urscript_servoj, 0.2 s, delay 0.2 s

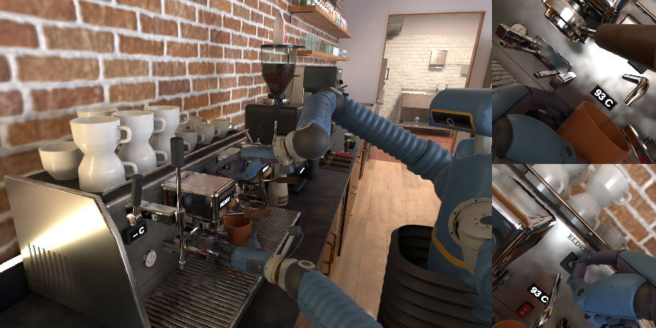R joints 127 -3 -91 98 -125 94 -78, 646 320 178, 43 3 -90, 90 -2 43, 0, tips 35 90 107, 31 123 140, 6 31 68, -9 28 61. L joints 79 90 -82 138 163 34 9, 634 334 48, 61 -79 -5, -79 -61 0, 79, tips 15 7 143, 23 -87 142, 6 -87 142, -10 -88 138. Torso joints 219. Camera 321 1020 496, 38 -87 -31, -92 -40 2
servoj([2.2150, -0.0546, -1.5943, 1.7079, -2.1863, 1.6474, -1.3668]) # right
rq_move(255) # right
set_thumb([0.035, 0.090, 0.107]) # right
set_index([0.031, 0.123, 0.140]) # right
set_middle([0.006, 0.031, 0.068]) # right
set_ring([-0.009, 0.028, 0.061]) # right
servoj([1.3816, 1.5703, -1.4227, 2.4049, 2.8394, 0.5853, 0.1625]) # left
rq_move(81) # left
set_thumb([0.015, 0.007, 0.143]) # left
set_index([0.023, -0.087, 0.142]) # left
set_middle([0.006, -0.087, 0.142]) # left
set_ring([-0.010, -0.088, 0.138]) # left
set_torso([0.219])

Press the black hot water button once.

servoj([2.2611, -0.0570, -1.5431, 1.7716, -2.1267, 1.7171, -1.3347]) # right
set_index([0.030, 0.119, 0.141]) # right
set_middle([0.006, 0.030, 0.068]) # right
servoj([1.3814, 1.5707, -1.4229, 2.4053, 2.8416, 0.5848, 0.1625]) # left
rq_move(115) # left
set_thumb([0.015, -0.006, 0.145]) # left
set_index([0.022, -0.079, 0.141]) # left
set_middle([0.006, -0.082, 0.141]) # left
set_ring([-0.010, -0.085, 0.138]) # left
